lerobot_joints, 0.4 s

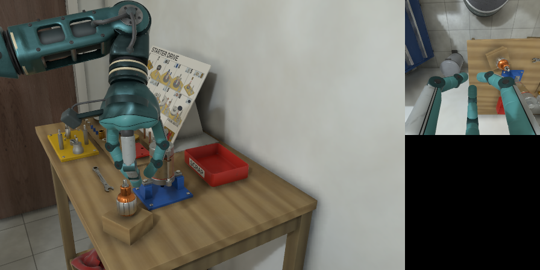R joints -7 35 65 -39 -111 -76, 552 -11 193, 6 0 -100, 30 95 2, 21, tips 0 -19 153, 16 9 152, -16 9 152. Torso joints 835. Base. Camera 481 -558 494, 30 87 -39, 95 -31 2
{"j1.pos": -6.7, "j2.pos": 35.2, "j3.pos": 64.7, "j4.pos": -39.2, "j5.pos": -110.8, "j6.pos": -75.6, "grip.pos": 14, "thumb_x.pos": 0.0, "thumb_y.pos": -18.9, "thumb_z.pos": 152.6, "index_x.pos": 16.1, "index_y.pos": 9.3, "index_z.pos": 152.5, "middle_x.pos": -16.1, "middle_y.pos": 9.3, "middle_z.pos": 152.5, "t1.pos": 835.1, "forward.pos": 0.0, "left.pos": 0.0, "turn_left.pos": 0.0}

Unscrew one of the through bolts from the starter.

{"j1.pos": -7.2, "j2.pos": 34.5, "j3.pos": 66.3, "j4.pos": -39.6, "j5.pos": -111.4, "j6.pos": -76.3, "grip.pos": 14, "thumb_x.pos": 0.0, "thumb_y.pos": -18.7, "thumb_z.pos": 153.0, "index_x.pos": 16.7, "index_y.pos": 8.9, "index_z.pos": 152.6, "middle_x.pos": -16.8, "middle_y.pos": 8.9, "middle_z.pos": 152.6, "t1.pos": 835.1, "forward.pos": 69.3, "left.pos": 6.5, "turn_left.pos": 11.2}
